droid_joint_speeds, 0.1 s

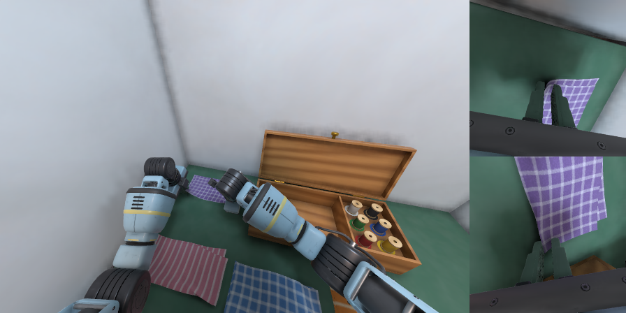R joints 71 2 -56 81 19 -99 -22, 564 -12 22, 36 -10 -93, 90 -24 37, 13. L joints 58 0 -3 82 6 -95 79, 631 213 25, 36 -10 -93, 90 -24 37, 12. Torso joints 431. Base. Head 0 38. Camera 187 0 553, 79 0 -62, 0 -100 0

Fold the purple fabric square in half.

[0.00, 0.00, 0.00, 0.00, 0.00, 0.00, 0.00, 0.82, 0.00, 0.00, 0.00, 0.00, 0.00, 0.00, 0.00, 0.82, 0.000, 0.000, 0.000, 0.00, 0.00, 0.00]
